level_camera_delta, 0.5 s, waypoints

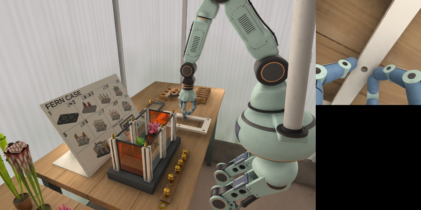R 146 466 885, 0 100 0, 40 0 91, 21, tips 0 -27 147, 6 12 141, -7 12 141. Base. Camera 504, -1 42 91, 100 2 0

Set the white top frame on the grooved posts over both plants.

R497421496500499499485t500524489i499482494m503482494 B500500500
